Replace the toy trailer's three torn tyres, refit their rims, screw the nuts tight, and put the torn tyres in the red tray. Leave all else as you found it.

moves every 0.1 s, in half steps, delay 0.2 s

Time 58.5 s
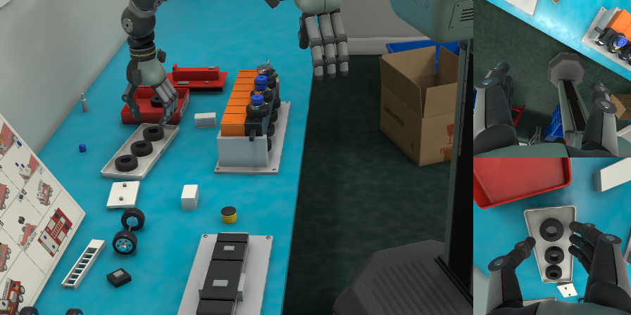C529 R437691643501600500596499471056t500463645i523536647m500537647r477536646e500596678 L530625560501600500476500597126t500576645i523426647m500426647r477426647e592541521

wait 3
R504500503
hold
R504500505
hold
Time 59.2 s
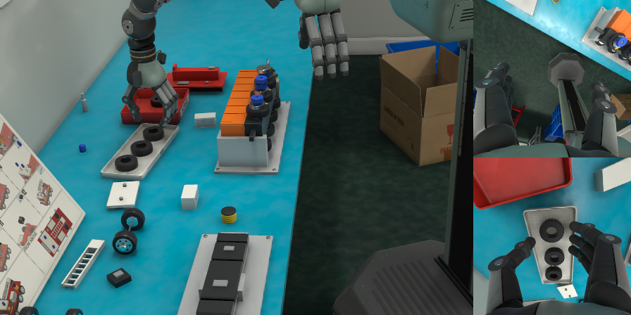C529 R437691643500600500596500471056t500463645i523536647m500537647r477536646e500596678 L530625560501600500476500597126t500576645i523426647m500426647r477426647e592542521

hold
hold
R503510501
R503522501
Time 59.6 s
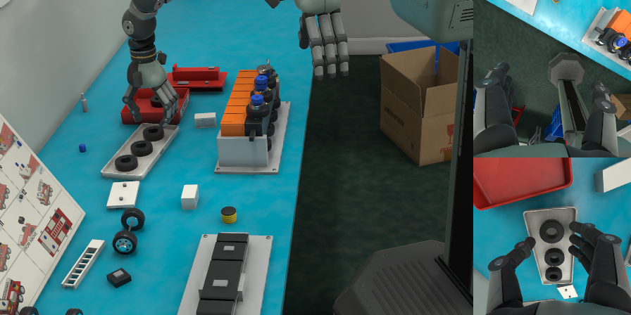C529 R437692643500600500596500471056t500463645i523536647m500537647r477536646e500596678 L530625560501600500476500597126t500576645i523426647m500426647r477426647e592541521

R503530501
R502534504t500502500i500498500m500498500r500498500
R502528504t500505500i500495500m500495500r500495500
R504518503m500495500
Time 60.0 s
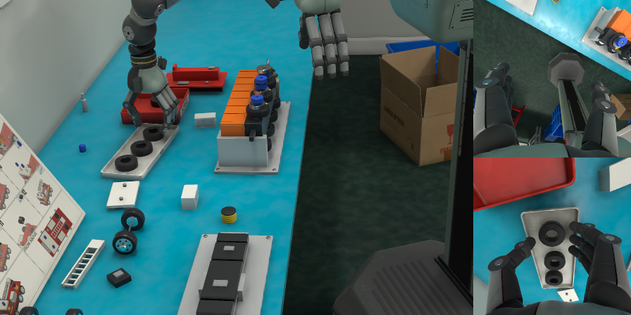C529 R437697643501600500596499471056t500463645i523536647m500536647r477535646e500601676 L530625560501600500476500597126t500576645i523426647m500426647r477426647e592542521

Rt500505500i500495500m500495500r500495500
R505500502t500501500i500499500m500499500r500499500
Rt500507498i500498499m500496499r500498499
Rt500513497i500495499m500493498r500495499
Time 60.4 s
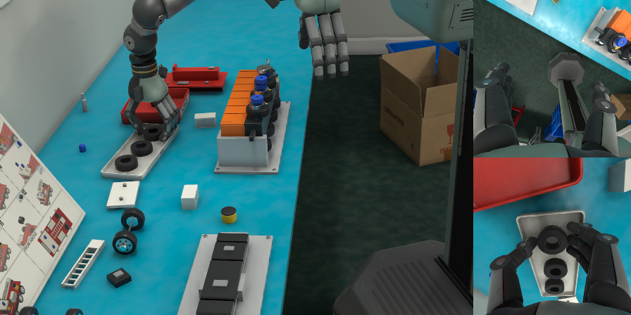C529 R437700643500600500596500471049t500466645i523531647m500533647r477531647e501603675 L530625560501600500476500597126t500576645i523426647m500426647r477426647e592541521

Rt500516496i500493499m500491498r500493499
Ri500494499m500490498
R504498503t500515496i500494499m500484497r500493499
Rt500514497
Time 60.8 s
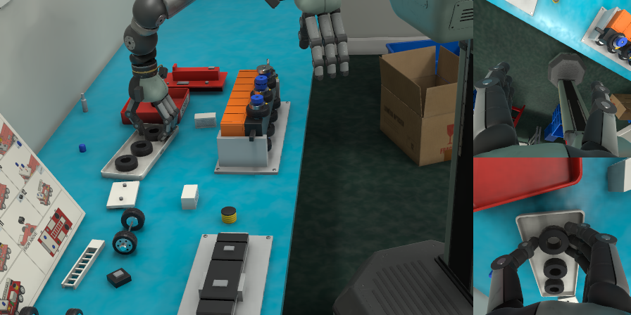C529 R437700643500600500596500471046t500471644i523526646m500534647r477527646e501603675 L530625560501600500476500597126t500576645i523426647m500426647r477426647e592542521

R504496503t500512497i500497499r500494499
R504484503t500511497m500487498r500496499
R504468503t500510498i500499500m500489499
R504444503t500509498r500497499
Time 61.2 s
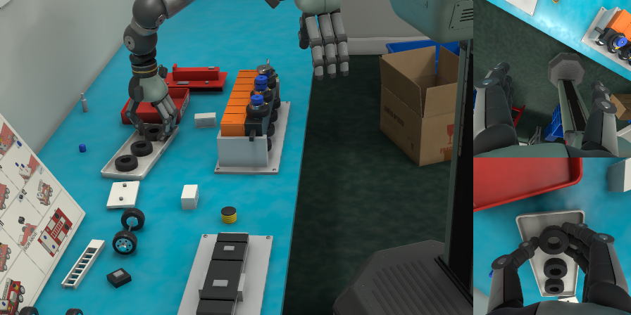C529 R437699643501600500596500471046t500470644i523524645m500534647r477526646e501602675 L530626560501600500476500597126t500576645i523426647m500426647r477426647e592542521

R506428504i500500501m500487498
R507418505
R509420505t500508499i500499500r500497500
R516432506m500489498
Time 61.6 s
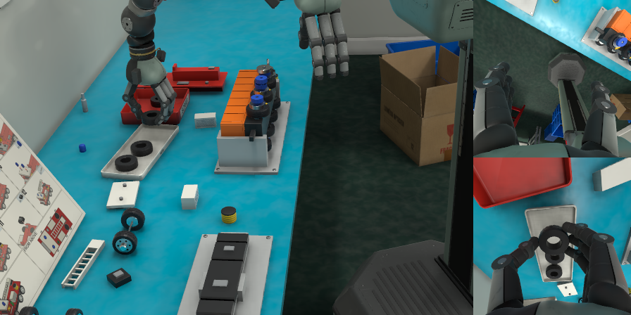C529 R437685643500600500596500471046t500470645i523525646m500534647r477527646e500592679 L530625560501600500476500597126t500576645i523426647m500426647r477426647e592542521

R526444508500498500500t500507498i500500499m500490498
R541444511500496500500m500491499r500498500
R556438515500496500500t500506499i500501500m500492499r500499500e508438563
R573434518500496500500m500490498e514428566
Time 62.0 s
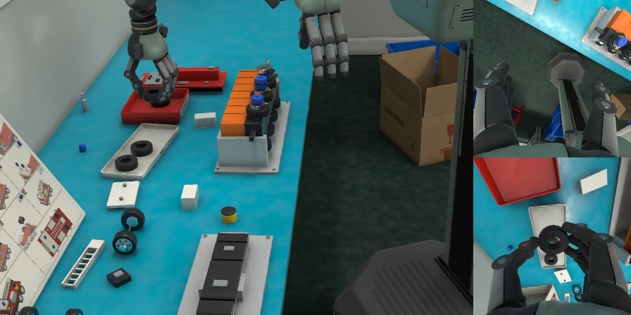C529 R442672644500600500596500472047t500469645i523525646m500534647r477526646e500582688 L529626560501600500476500597126t500576645i523426647m500426647r477426647e592542521

R584434522500496500500t500507499m500489498r500498499e520428566
R592444520499494498500i500499500e524438564
R597458522501494497500e523458562
R602474524501494497500e522470560
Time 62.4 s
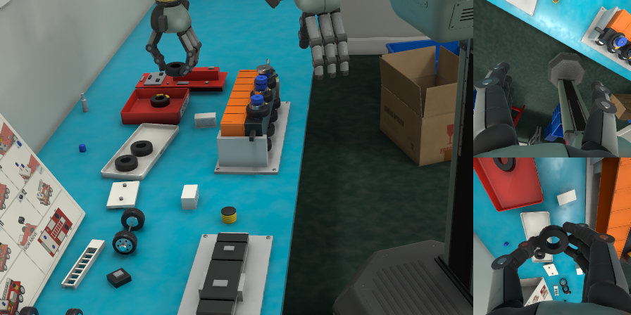C529 R459658648499600500597501476047t500469645i523525646m500533647r477526646e504566704 L530625560501600500476500597126t500576645i523426647m500426647r477426647e592541521

R603488526499492498500e526468554
R603496526499492498500e523474549
R605498525501494497500e517488545
R601500521501496497500e514496540
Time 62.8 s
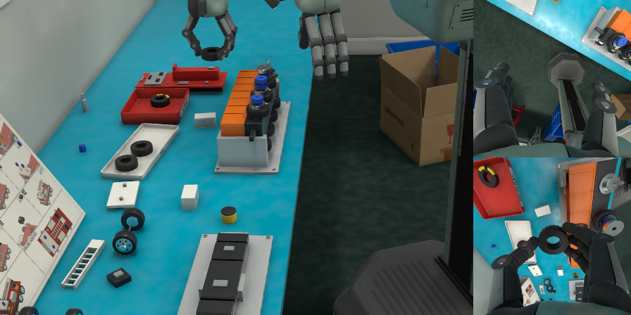C529 R481655653499600500598501481047t500469645i523525646m500533647r477526646e510559718 L530625560501600500476500597126t500576645i523426647m500426647r477426647e592541521

R589500520499496498500e514498533
R577500517499496498500
R561500515
R543502511502498499500
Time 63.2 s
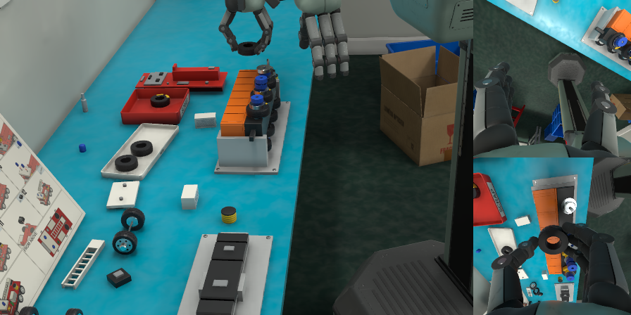C529 R500655657499600499599500484047t500469645i523525646m500533647r477526646e514558726 L530625560501600500476500597126t500576645i523426647m500426647r477426647e592541521

R528504507
R517508503499498498500
R507512501499498498500
hold
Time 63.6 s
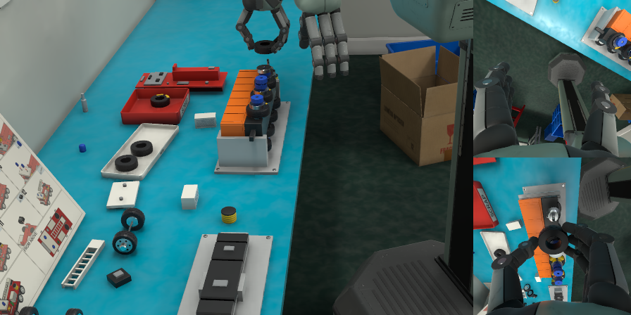C529 R507656658500600500599500485047t500469645i523525646m500533647r477526646e514559728 L530625560501600500476500597126t500576645i523426647m500426647r477426647e592542521

R501502502
hold
hold
hold
hold
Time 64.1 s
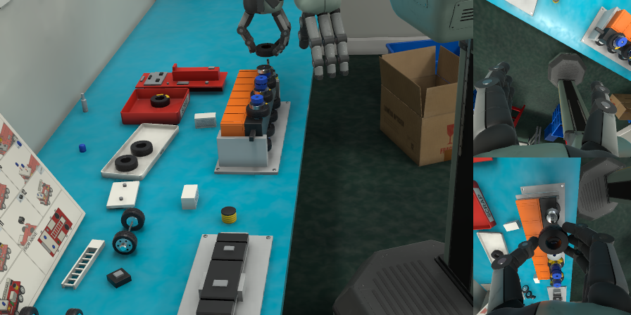C529 R507657658500600500599500486047t500469645i523525646m500533647r477526646e513559727 L530625560501600500476500597126t500576645i523426647m500426647r477426647e592542521

hold
R502498499
hold
R500498500
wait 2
R504502513
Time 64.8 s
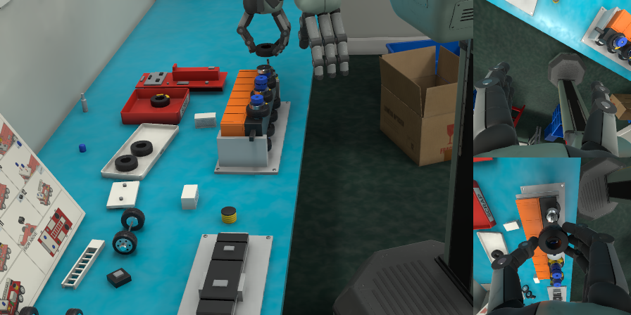C529 R507657658500600500599500486047t500469645i523525646m500533647r477526646e513559727 L530625560501600500476500597126t500576645i523426647m500426647r477426647e592542521

R507508523
R506520526
R505532524
R502540514e493518503
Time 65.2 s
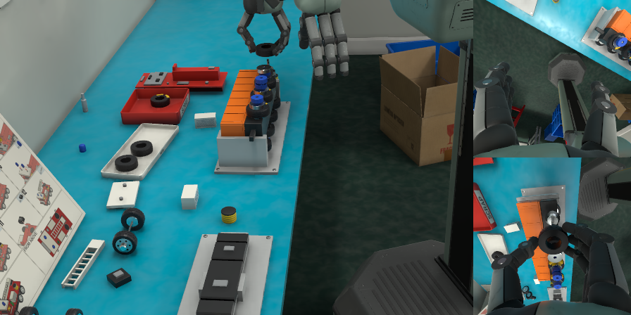C529 R507659661500600500599500486047t500469645i523525646m500533647r477526646e514561731 L530625560501600500476500597126t500576645i523426647m500426647r477426647e592542521

R503542505
R503532501
R502522499
R502518499
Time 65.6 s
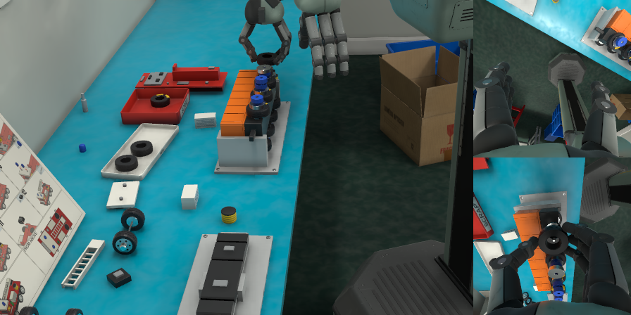C529 R508667664501600500599499486047t500469645i523525646m500533647r477526646e512565731 L530625560501600500476500597126t500576645i523426647m500426647r477426647e592542521

R501518502
R501522502t500507499m500491499
R501522502
R501520502
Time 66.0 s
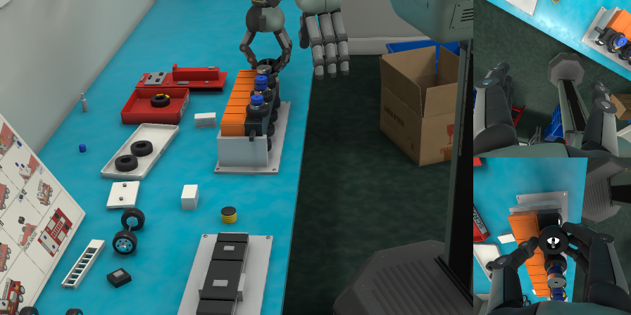C529 R508671663500600500599500486046t500469645i523525646m500533647r477526646e511567730 L530625560501600500476500597126t500576645i523426647m500426647r477426647e592542521

R501518502
hold
hold
hold
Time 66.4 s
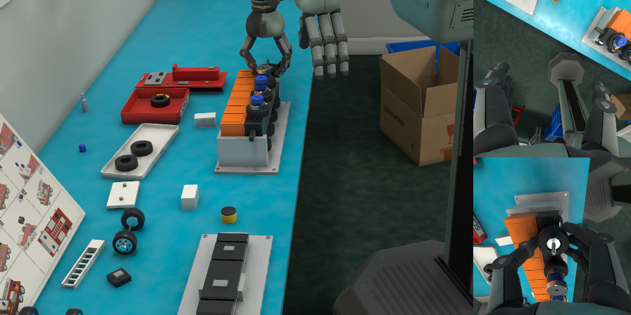C529 R508674663500600500599500486046t500469645i523525646m500533647r477526646e510569730 L530625560501600500476500597126t500576645i523426647m500426647r477426647e592542521

Rt500504500i500504501m500493500r500503501
Rt500494503i500522504m500505503r500518504
Rt500474504i500545501m500518503r500551499
Rt500460501i500565487m500534500r500564488
Rt500460499i500556480m500535497r500551484
Ri500535482
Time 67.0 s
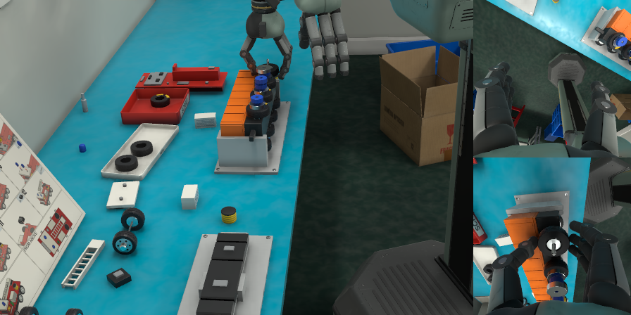C529 R508673663500600500599500486063t500463648i523555650m500544650r477557650e510569729 L530625560501600500476500597126t500576645i523426647m500426647r477426647e592542521

Rt500483496r500513491
Rt500488497i500506495r500507495
Rt500491497i500503497r500505496
Rt500491496r500504498
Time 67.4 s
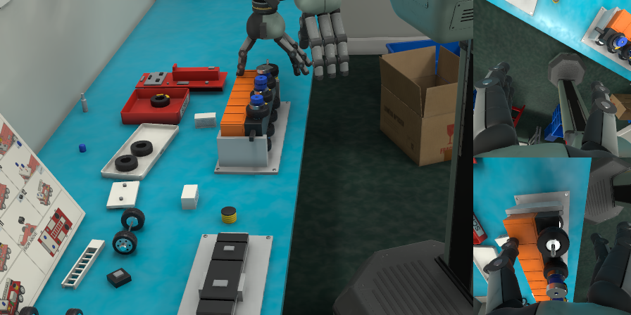C529 R508674664499600500599501486126t500429647i523600631m500573647r477596634e510569729 L529626560501600500476500597126t500576645i523426647m500426647r477426647e592542521

R503492501t500502499m500497500r500504497
R503480501t500508500i500501500m500493500
R502460499t500513501m500490500
R502442499t500513501m500489500
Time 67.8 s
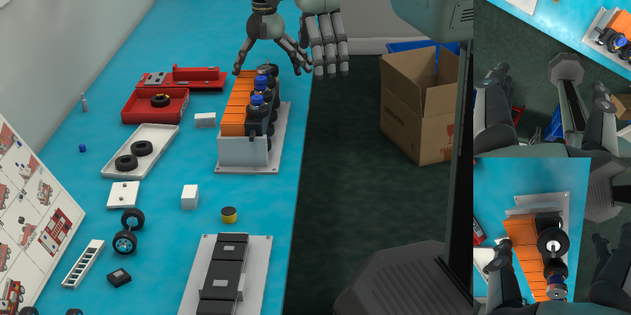C529 R508674664500600500599500486126t500424644i523602629m500572647r477602630e510568730 L529625560501600500476500597126t500576645i523426647m500426647r477426647e592542521

R501438493t500511500m500489500e517462499
R500448476t500508500m500489500
R496466455t500506500m500489500
R494486436t500506500m500489500
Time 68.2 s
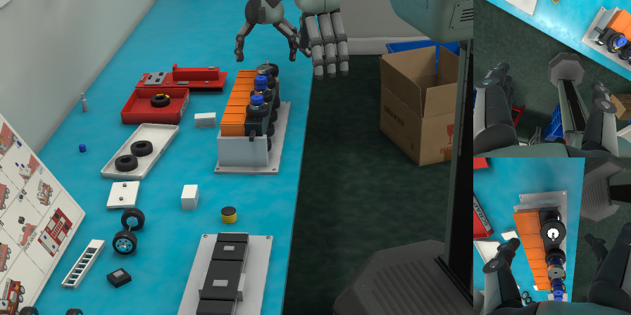C529 R508662662500600500599500486102t500438645i523603629m500558647r477602629e513561730 L530625560501600500476500597126t500576645i523426647m500426647r477426647e592541521

R492498433t500507499m500489497
R495500443t500508500m500489493
R498498459t500508500m500489489
R500498476t500509499m500490486
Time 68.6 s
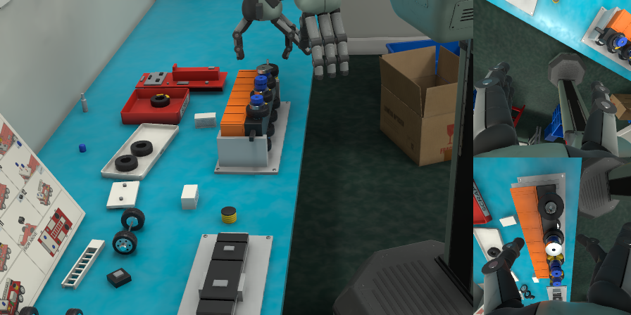C529 R506659649500600500599500486082t500445645i523603629m500544645r477602629e510560716 L529626560501600500476500597126t500576645i523426647m500426647r477426647e592541521

R499498489t500509496m500490490
Rt500509493m500496495
Rt500509490m500497498
Rt500509487
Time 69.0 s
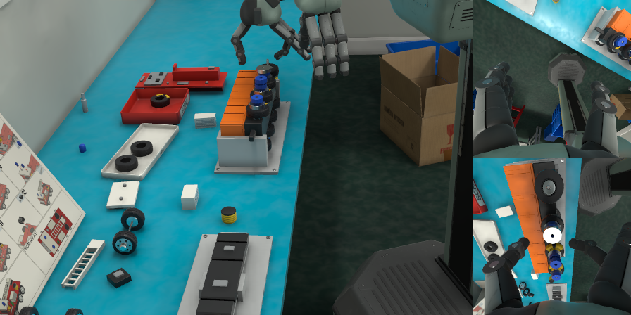C529 R505659644500600500599500486058t500455644i523603629m500531631r477602629e509560713 L530625560501600500476500597126t500576645i523426647m500426647r477426647e592542521

Rt500510490m500499500
Rt500508498i500499501m500492498r500498501
Rt500496504i500499500m500499500r500501500
Rt500497500m500501500
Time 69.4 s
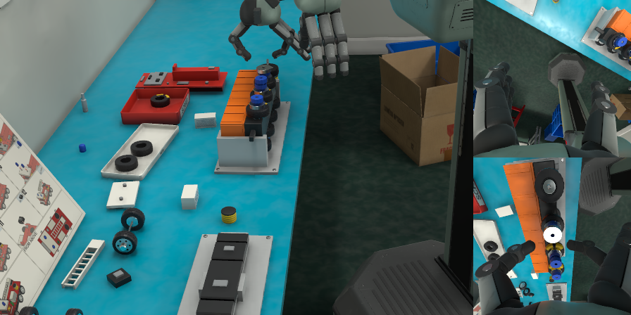C529 R505659644500600500599500486044t500467630i523603629m500529630r477602629e509560713 L530625560501600500476500597126t500576645i523426647m500426647r477426647e592542521

Rt500501497
R503506501t500502498m500498499r500500501
R504516500t500508498i500501499m500487495r500495504
R504526500t500501499i500505496m500501501r500499501e493510490
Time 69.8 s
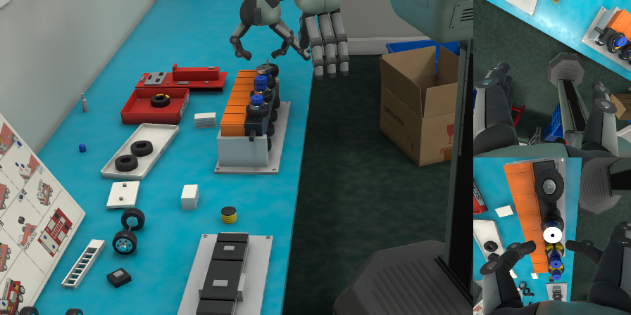C529 R505659644500600500599500486044t500467630i523598633m500528630r477603628e509560713 L530625560501600500476500597126t500576645i523426647m500426647r477426647e592542521

R504534503t500502498i500504496m500499500
R504532503t500506497i500501499m500493499r500499500
R503522501t500504499i500504497m500497501r500503497
R501512502t500505500m500498501
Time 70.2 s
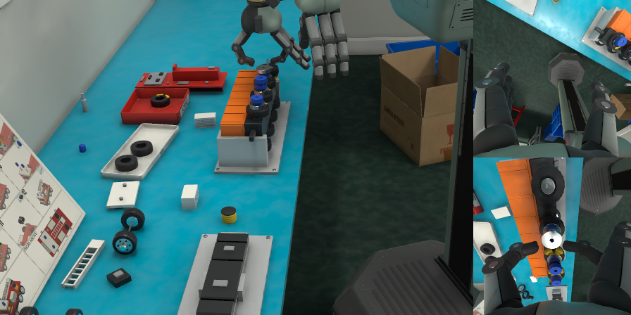C529 R505666644500600500599500486037t500470629i523599632m500524629r477600632e507563711 L530625560501600500476500597126t500576645i523426647m500426647r477426647e592542521

R501506502t500501500m500499501
Rt500504499i500501499m500492497r500502498
Rt500507497i500496503m500486493r500498502
Rt500508497i500493505r500495504
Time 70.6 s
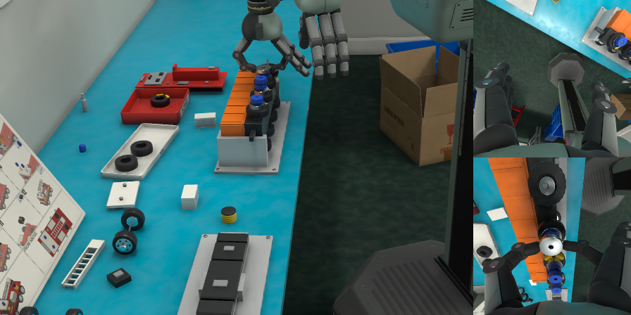C529 R505668644500600500599500486031t500473629i523600631m500522630r477598633e506564711 L530625560501600500476500597126t500576645i523426647m500426647r477426647e592542521

Rt500509497i500493505m500486494r500495504
Ri500496503r500495504
Rr500496503
Ri500501499r500497502
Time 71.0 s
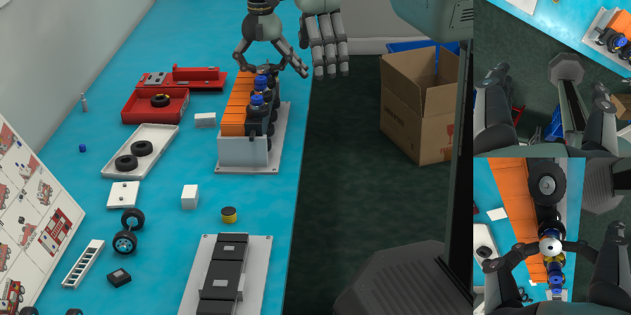C529 R505668644500600500599500486029t500474628i523589640m500520629r477593637e506564711 L530625560501600500476500597126t500576645i523426647m500426647r477426647e592542521

hold
hold
R501486502t500509497i500502499r500498501
R503474505
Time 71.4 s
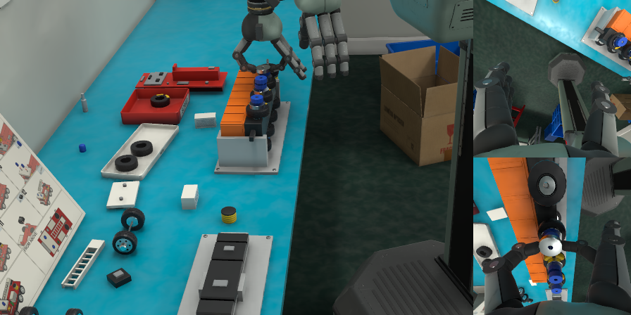C529 R505668644500600500599500486029t500474629i523586642m500520629r477589640e506564711 L530625560501600500476500597126t500576645i523426647m500426647r477426647e592542521

R506476522r500498501
R507486539r500497502
R510492553
R510498562e517498554
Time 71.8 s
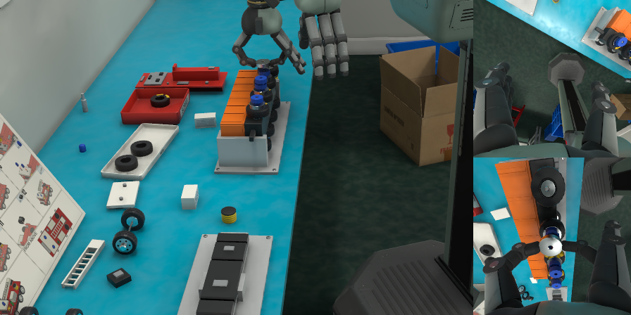C529 R506664647500600500599500486029t500474629i523588641m500520629r477587641e508562716 L530626560501600500476500597126t500576645i523426647m500426647r477426647e592542521

R509504551
R506506535
R504508518r500501499
R503510505
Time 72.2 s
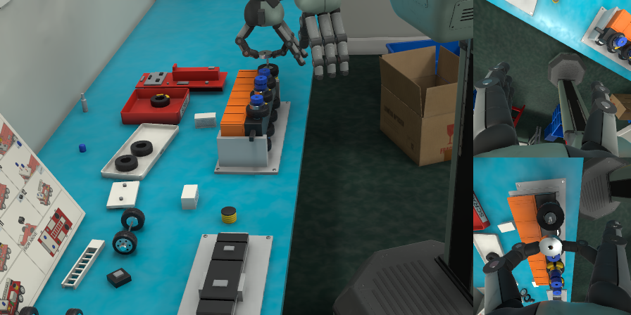C529 R508664658500600499599500486029t500474629i523588641m500520629r477585642e511563726 L530625561501600500476500597126t500576645i523426647m500426647r477426647e592541521

R503508501
Rr500498501
hold
hold
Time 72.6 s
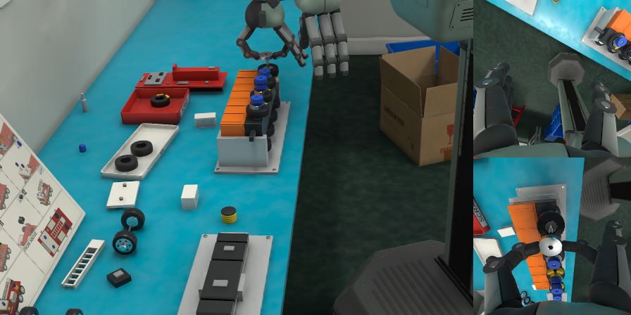C529 R508666659500600500599500486029t500474629i523588641m500520629r477586642e511564727 L529626560501600500476500597126t500576645i523426647m500426647r477426647e592541521

Rr500497501
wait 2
R503502510r500497501
R505506520
R505510520
